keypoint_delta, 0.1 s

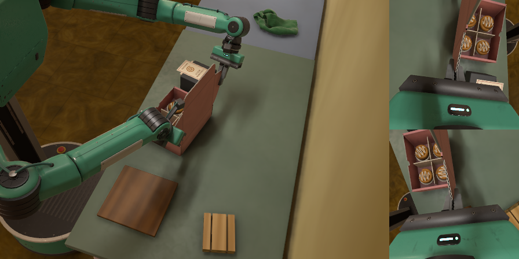R -24 948 695, 27 86 43, 86 -1 -51, 2. L 134 949 959, -25 87 -43, -86 1 51, 2. Base. Camera 1113, 4 79 61, 100 -4 0

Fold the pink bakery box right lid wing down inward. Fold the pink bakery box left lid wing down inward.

R497500502500500500506500494 L496499502501501498510501495 B500500500
